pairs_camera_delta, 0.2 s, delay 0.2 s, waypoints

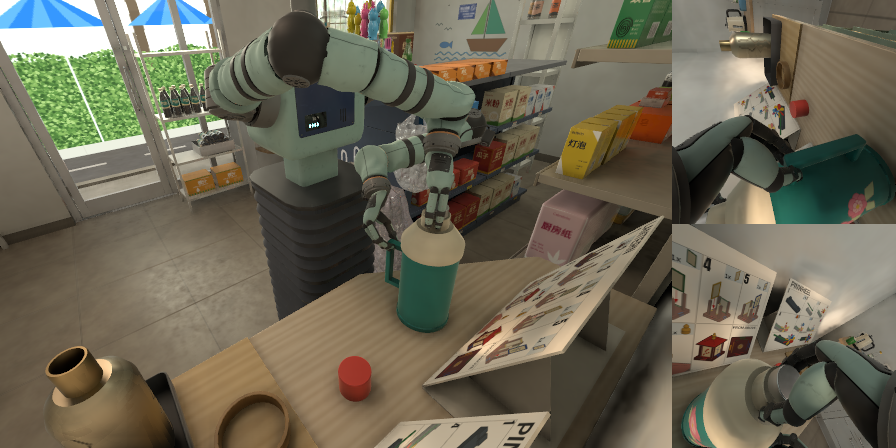R 188 -14 578, 4 85 53, -38 50 -78, 43, tips 11 9 104, 19 64 105, 3 65 105. L 122 43 683, 58 81 -2, 62 -43 65, 12, tips 12 -25 104, 18 -49 105, 4 -50 105. Base. Camera 559, -4 -85 -53

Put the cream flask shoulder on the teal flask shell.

R: position x=-1 y=+0 z=+3 rotation rx=+2.0 ry=+40.0 rz=+25.3 grip=-14 thumb thumb_x=+6 thumb_y=+44 thumb_z=-15 index index_x=-2 index_y=-28 index_z=-9 middle middle_x=+1 middle_y=-16 middle_z=-5 | L: position x=+0 y=+1 z=+0 rotation rx=+0.1 ry=+0.0 rz=-0.1 grip=-12 thumb thumb_x=+5 thumb_y=-38 thumb_z=-20 index index_x=-2 index_y=+30 index_z=-19 middle middle_x=+0 middle_y=+11 middle_z=-5 | base forward=+0 left=+1 turn_left=+0.0
